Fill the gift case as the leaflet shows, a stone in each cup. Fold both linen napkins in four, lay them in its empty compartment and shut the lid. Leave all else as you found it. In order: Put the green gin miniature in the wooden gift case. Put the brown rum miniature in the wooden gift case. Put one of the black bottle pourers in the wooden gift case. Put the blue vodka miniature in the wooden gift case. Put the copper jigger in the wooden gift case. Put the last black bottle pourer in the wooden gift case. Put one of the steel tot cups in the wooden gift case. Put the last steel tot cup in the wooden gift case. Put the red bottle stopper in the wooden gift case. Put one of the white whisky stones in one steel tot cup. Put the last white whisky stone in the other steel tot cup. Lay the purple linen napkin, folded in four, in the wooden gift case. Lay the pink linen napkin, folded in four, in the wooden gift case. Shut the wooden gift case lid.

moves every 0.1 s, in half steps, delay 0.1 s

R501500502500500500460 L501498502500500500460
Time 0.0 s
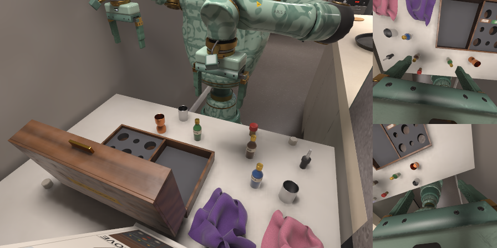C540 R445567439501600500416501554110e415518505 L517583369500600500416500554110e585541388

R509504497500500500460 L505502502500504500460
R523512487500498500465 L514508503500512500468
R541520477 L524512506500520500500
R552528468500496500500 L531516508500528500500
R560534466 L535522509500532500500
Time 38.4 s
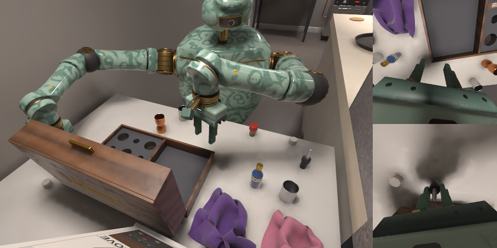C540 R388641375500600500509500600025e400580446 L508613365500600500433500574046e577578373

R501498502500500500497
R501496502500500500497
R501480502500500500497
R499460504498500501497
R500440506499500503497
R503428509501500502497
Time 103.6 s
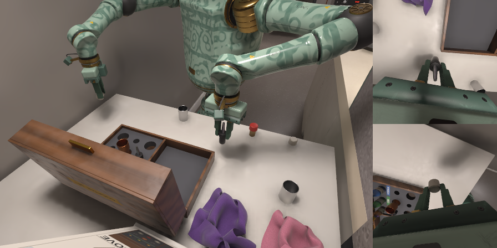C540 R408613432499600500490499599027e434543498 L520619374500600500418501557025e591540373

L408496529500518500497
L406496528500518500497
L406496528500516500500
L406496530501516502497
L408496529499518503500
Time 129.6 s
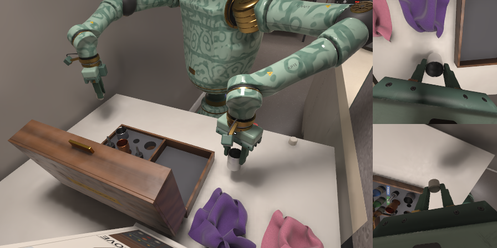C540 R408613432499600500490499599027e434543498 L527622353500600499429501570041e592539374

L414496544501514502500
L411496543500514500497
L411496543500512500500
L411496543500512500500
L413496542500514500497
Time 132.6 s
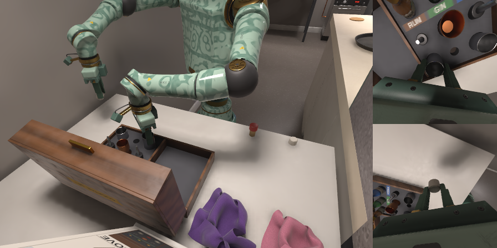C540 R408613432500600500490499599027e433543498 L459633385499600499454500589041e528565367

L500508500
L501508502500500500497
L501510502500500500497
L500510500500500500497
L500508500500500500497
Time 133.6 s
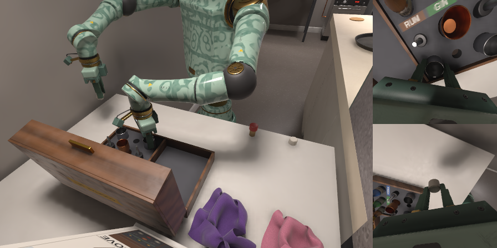C540 R408613432500600500490500599027e433543498 L459637385499600499455500589042e527567368

L500498500
L503498501500500500497
L503498501500500500497
L500500500500500500497
L500500500500500500510
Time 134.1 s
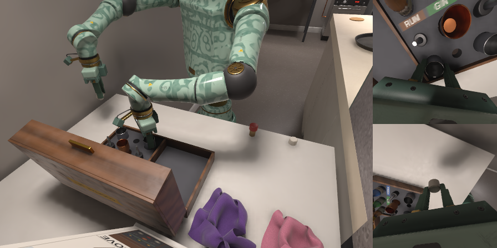C540 R408613432500600500490500599027e433543498 L459637385499600500455500589041e528567368

hold
hold
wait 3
L503478501
L503454501
L506436500
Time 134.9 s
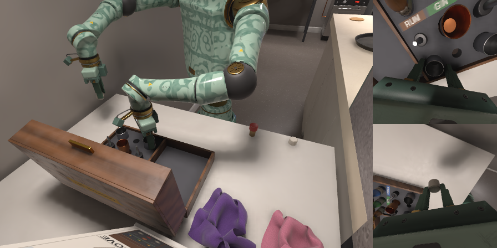C540 R408613432500600500490499599027e433543498 L459635385499600500455500589051e528567367

L516430498500498500500
L542450500500494500500
L570476498500490500500
L587492499499488498500
L591498499501488497500
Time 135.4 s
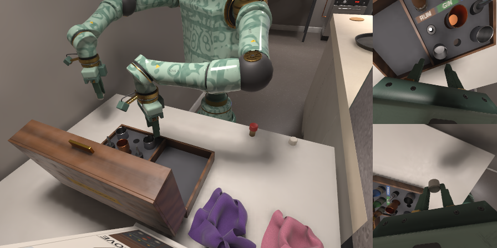C540 R408613432500600500490500599027e433543498 L468622385498600499451500587051e537559364

L594500500501488497500
L596502500502488499500
L594502500502490499500
L594500500499488498500
L594500500499488498500
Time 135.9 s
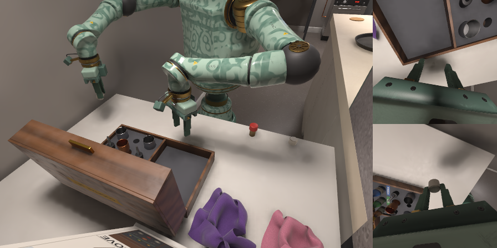C540 R408613432500600500490500599027e433543498 L492622384499600500442499581051e560554363

L591500499501488497500
L582500498501490497500
L570500500502492499500
L551500501502494499500
L536500500500496500500
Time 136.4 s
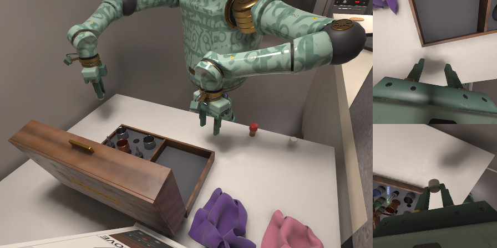C540 R408613432500600500490500599027e433543498 L515621384499600500434500575051e582545369

L519500500
hold
hold
hold
R501496502 L501500502
R501490502e504490499 Le497498499
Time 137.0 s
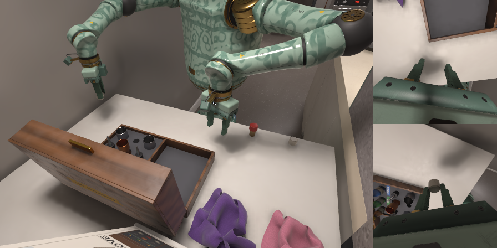C540 R408613432500600500490499599027e433543498 L520621384499600500433500574051e587542371

R500482500e508482497 Le494492496
R502474499e511476496 L500500500e492484495
R503468501e511470496 Le490482495
R501462502e514466497 L500500500500498500500e489478493
R501464502e513466495 Le487478494
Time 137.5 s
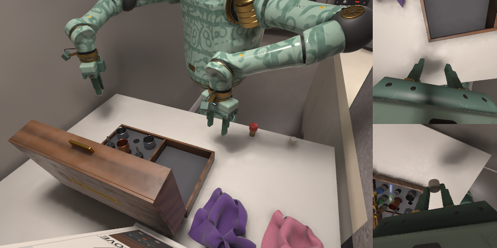C540 R408607432500600500490500599027e435537497 L520622384499600500433500574051e585539370

R500462500e513466495 L500498500500500500500e488476496
R500464500e513468495 Le490478495
R500466500e513470495 Le488478496
R500470500e513474495 Le490480497
R500476500e509480497 Le492484496
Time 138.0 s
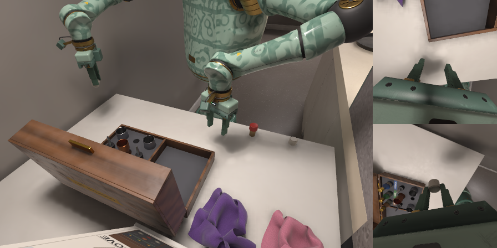C540 R408597432500600500490500599027e439528496 L520622384500600500432500574051e582534369

R503486501e505488496 L500496500
R500492500
hold
L501500502
hold
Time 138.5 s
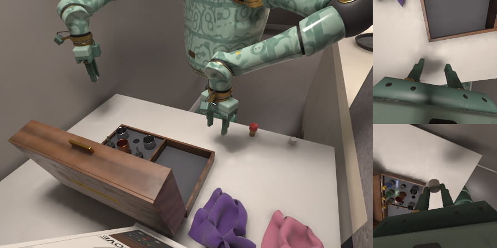C540 R408594432500600501490499599027e441526495 L520622384500600500432500574051e581531368

R501498502
L503498501
L513500506
L526504514500498500500
L544508520500496500500
L556512525500494500500
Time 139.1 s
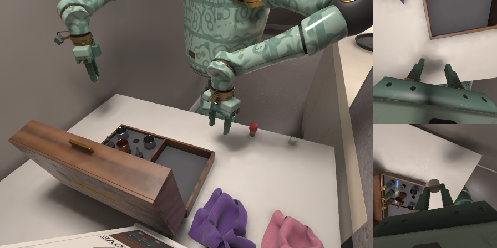C540 R408594432500600501490499599027e441525495 L523622385500600500432500573051e582530369

L561514529500494500500
L561512529500496500500
L561512529500496500500
L561512529500494500500
L562514531
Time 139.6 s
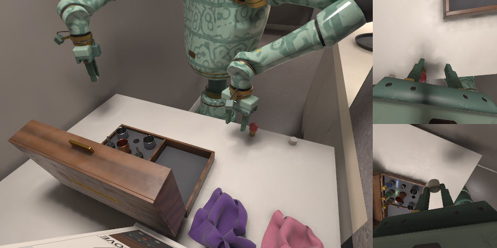C540 R408594432500600501490499599027e441525495 L539626392500600500429500570051e591525373

L560514531500496500500
L553514530
L544512529
L532510523
L523506517
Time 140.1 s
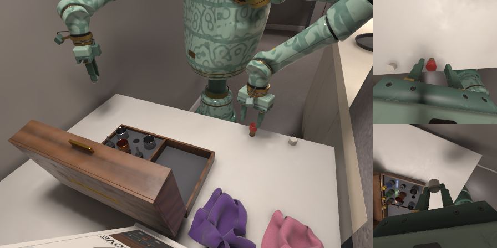C540 R408594432500600501490499599027e441525495 L554629400499600500427500568051e595521376

L514504510
hold
hold
L508514504
L513532508499500498500
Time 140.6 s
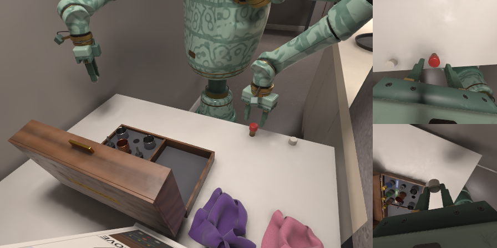C540 R408594432500600501490499599027e441525495 L557630403500600500427500568051e596521376

L509540507
L503538503
L501524502
hold
hold
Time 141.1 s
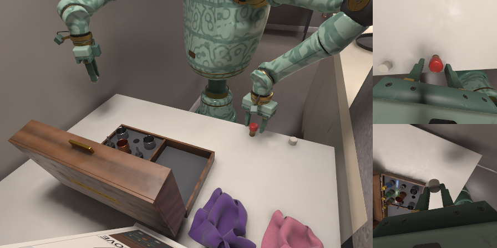C540 R408594432500600501490499599027e441525495 L559639404500600500427501568051e590528373

hold
L500498500500500500497
hold
L500500500500500500497
hold
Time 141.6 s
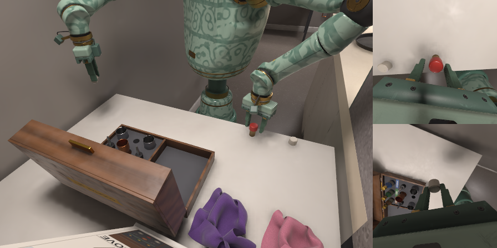C540 R408594432500600501490499599027e441525495 L559639404501600500427501568048e590528373

L500500500500500500497
hold
L501498502500500500497
L501498502
L500500500500500500497
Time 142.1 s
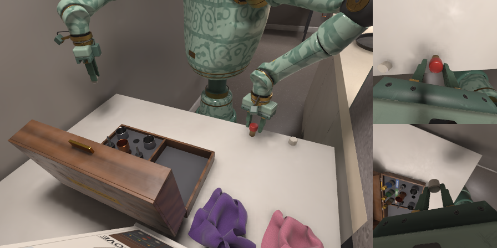C540 R408594432500600501490499599027e441525495 L559639404501600500427501568039e590528373

L500500500
L500500500500500500497
hold
L501498502500500500497
L501498502
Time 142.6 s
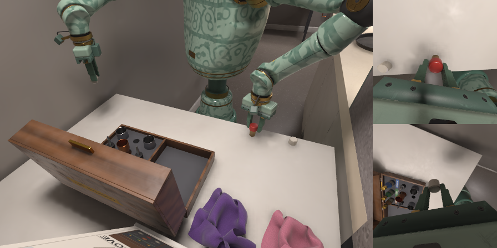C540 R408594432500600501490499599027e441525495 L559640404501600500427501568033e590528373

L500500500500500500497
L500500500
L501498502500500500497
L501498502500500500497
L500500500500500500497
L500500500500500500497
L500500500500500500497
L498488501500500500497
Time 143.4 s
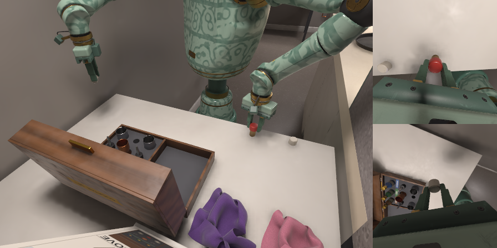C540 R408594432500600501490499599027e441525495 L559639404501600500427501568030e590528373

L493468498500498500497
L477456496501500502497
L453454494501504502497
L431462493500506500497
L417474494500508500497
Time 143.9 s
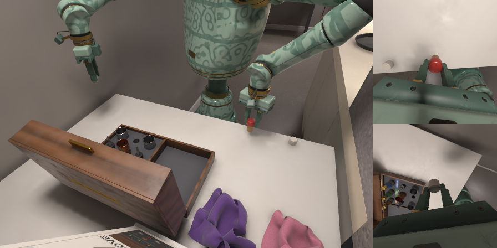C540 R408594432499600501490499599027e441525495 L553631403500600500427500568030e593523374

L411480494500508500497
L409482495498508501497
L409482495498508501497
L409482495500508500497
L409480495500508500497e429528479
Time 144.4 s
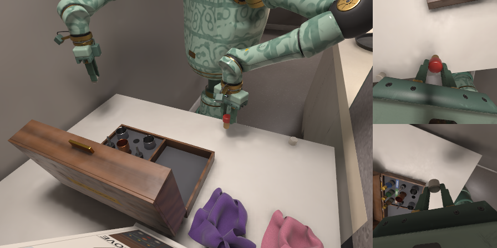C540 R408594432499600501490499599027e441525495 L529626401500600500432500574030e581533369

L408482493500508500497
L408482493498508501497
L411484496500508500497
L411486496501508502497
L409490495501510502497
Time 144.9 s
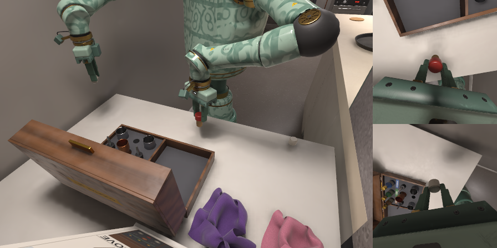C540 R408594432499600501490499599027e441525495 L504621399501600500438500579030e561540365

L407494495498510501497
L407496495498508501497
L407496495501508502497
L409496495501510502500
L408496493499510503500
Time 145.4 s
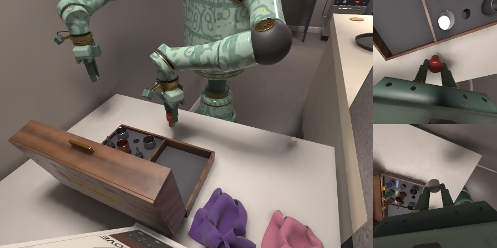C540 R408594432500600501490499599027e441525495 L479620398500600500445500583030e539544366

L409496495498510501497
L411500494498508501497
L414506491499508503497
L431518487501506502500
L455534482
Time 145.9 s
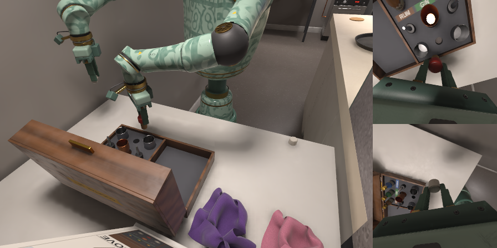C540 R408594432500600501490499599027e441525495 L453620396500600500453500588030e519546373

L474540480
L483536483
L491524488
L498510494
hold
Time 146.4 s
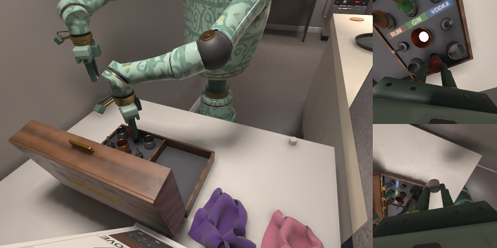C540 R408594432500600501490499599027e441525495 L445629392500600500454500589030e512551379

L502500499498500501497
L502500499500500500497
L503500501500500500497
hold
L503498501500500500497
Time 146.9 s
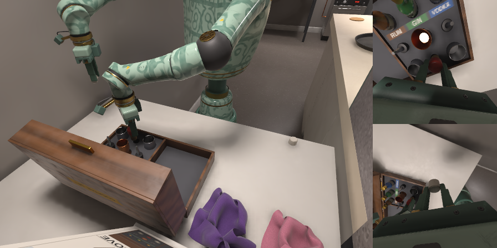C540 R408594432500600501490499599027e441525495 L445629392500600500454500589030e513552379

L500498500500500500497
L500498500500500500497
L501500502500500500497
L505500502500502500497
L510502503500502500497
L510504503500502500497
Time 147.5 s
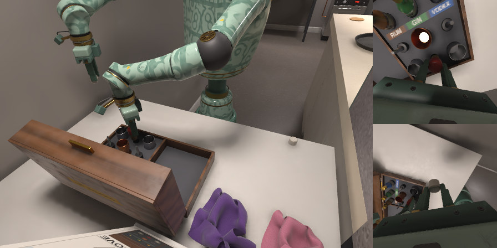C540 R408594432500600501490499599027e441525495 L446629392500600500454500589030e513552379

L505508502
L501510502500500500497
L500510500
L500508500
L501508502
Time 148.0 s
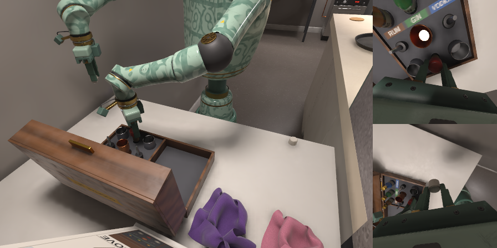C540 R408594432500600501490499599027e441525495 L447632392500600500455500589030e514553379

L501510502
L500510500500500500497
L500508500498500501497
L500508500498500501497
L503508501500500500497
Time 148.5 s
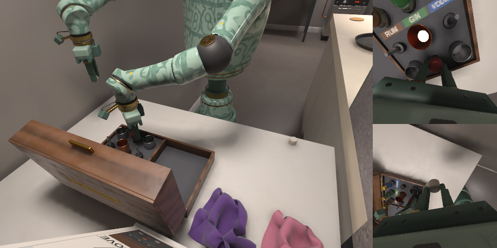C540 R408594432500600501490499599027e441525495 L447634392500600500455500589030e513554380

L503508501500500500497
L501510502
L500510500500500500497
L500508500
L501508502500500500497
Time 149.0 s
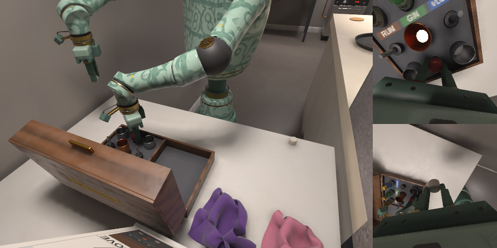C540 R408594432500600501490499599027e441525495 L447637392500600500455500589030e513556381

L501508502500500500497
L500506500500500500497
L500504500500500500497
L500498500
hold
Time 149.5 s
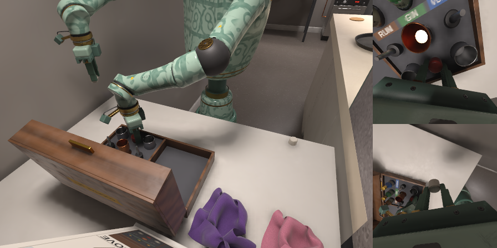C540 R408594432500600500490499599027e441525495 L447639392500600500455500589030e512557382

L502498499500500500497
L503500501500500500497
L503500501500500500497
L500498500500500500497
L500498500500500500511
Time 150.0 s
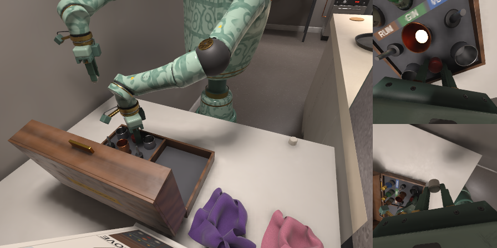C540 R408594432500600501490499599027e441525495 L447639392500600500455500589030e512557381

hold
hold
hold
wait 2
L502478499
L503454501500500500507
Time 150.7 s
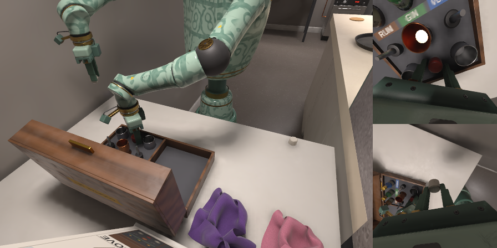C540 R408594432500600501490499599027e441525495 L447639392500600500455500589041e512557381

L508436504
L517430507500498500500
L543446519500494500500
L568468529500490500500
L581482535502488499500
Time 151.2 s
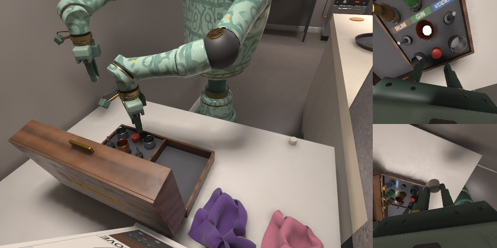C540 R408594432500600501490499599027e441525495 L451624394500600499453500588048e518549375

L586486537502488499500
L587488541501488497500
L586488539501490497500
L578488534501490497500
L563490528500492500500
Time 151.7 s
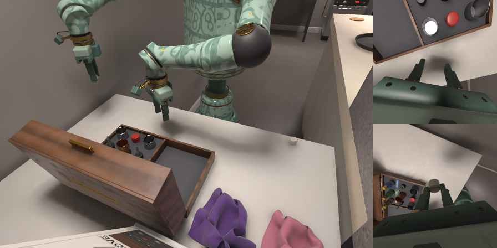C540 R408594432500600501490499599027e441525495 L474620404499600500444500583048e533546368

L549494523502494499500
L536496517501494497500
L520498510
hold
hold
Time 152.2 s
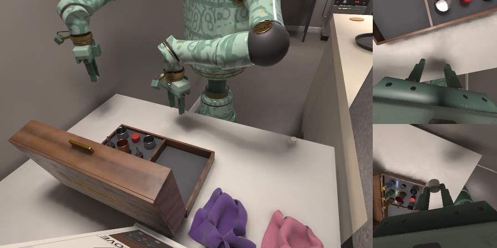C540 R408594432500600501490499599027e441525495 L485618409499600500439500579048e540544366

hold
B501500503
B502502513
B504504527
B507505541
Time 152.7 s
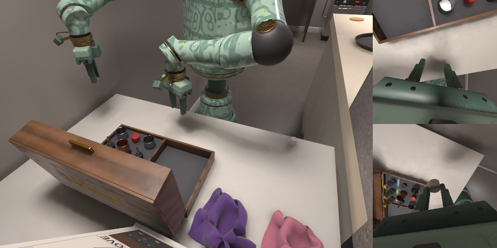C540 R410594428500600500487500599027e440525493 L487618407500600500437500578048e542544366

B509506553
B509508562
B510509568
B512509572
B512509572
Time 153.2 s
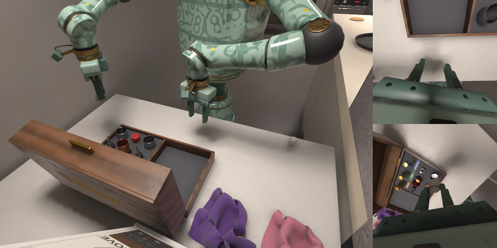C540 R427594396499600500465499594027e442525468 L507618393500600500421500562048e567544365

B511509569
B510509563
B508508555
B507506544
B505503530
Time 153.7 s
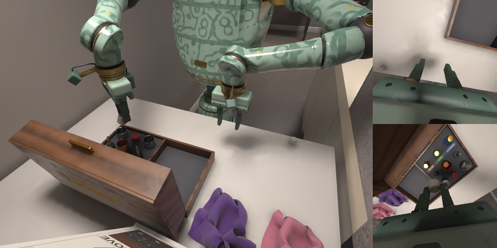C540 R452594367499600501444499583027e450525440 L531618383500600500409500541048e597544371

B502502515
hold
hold
hold
hold
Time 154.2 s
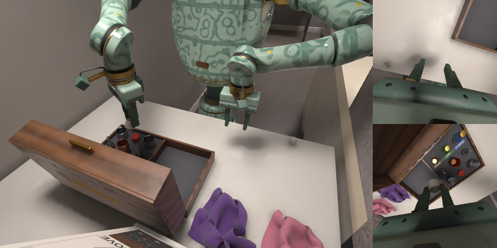C540 R457594363499600500441499581027e452525434 L535618382500600500407500538048e604544373

R490508514502504495500
R481518530504508492500
R471528542506512487500
R465534551508514482500
R463536556510516481500
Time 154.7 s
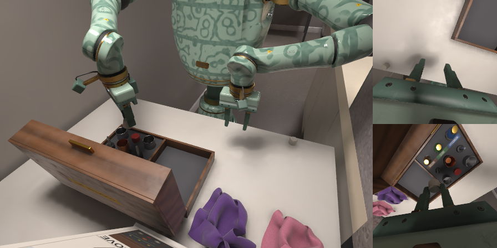C540 R452599370507600503447501585027e444526437 L535618382500600500407500538048e604544373

R463536556508516482500
R463538556508516482500
R462536554510516481500
R463538556510516481500
R462536554509516484500
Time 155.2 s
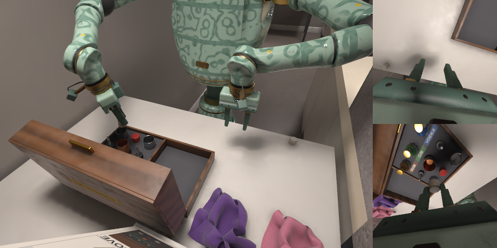C540 R442609385525596509461501592027e427532447 L535618382500600500407500538048e604544373

R463540552507514485500
R466544546506512487500
R474546533505508492500
R480544520
R486536514
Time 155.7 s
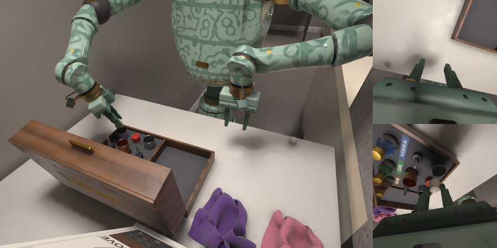C540 R433621397537592511471500596027e418540456 L534618382500600500407500538048e604544373

R489526510
R494514506
hold
hold
hold
hold
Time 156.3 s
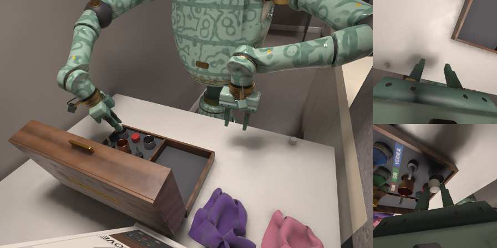C540 R431626398536593511471500596027e419543457 L535618382500600500407500538048e604544373

hold
R500498500
hold
R502498499
hold
R500498500
hold
R501502504
R503504509
